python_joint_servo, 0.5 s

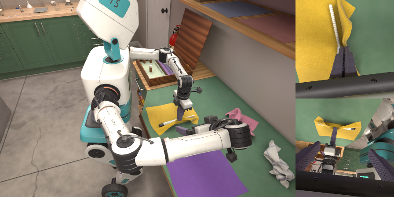R joints 128 66 -122 76 -28 100 -91, 415 -316 245, -19 72 -67, -97 -26 0, 128. L joints 89 -4 -88 78 88 -92 99, 416 -95 48, 0 0 -100, 28 -96 0, 2. Torso joints 277. Base. Camera 215 -790 812, 2 75 -66, 100 -4 -1
right.servo_j([2.234, 1.153, -2.134, 1.334, -0.491, 1.753, -1.582])
right.gripper.move(0.128)
left.servo_j([1.550, -0.072, -1.528, 1.367, 1.544, -1.614, 1.721])
left.gripper.move(0.002)
torso.move(0.277)
base.move(0.000, 0.000, 0.000)

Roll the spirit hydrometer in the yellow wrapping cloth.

right.servo_j([2.230, 1.156, -2.136, 1.339, -0.493, 1.747, -1.586])
left.servo_j([1.506, -0.191, -1.563, 1.193, 1.505, -1.567, 1.666])
left.gripper.move(0.000)
torso.move(0.281)
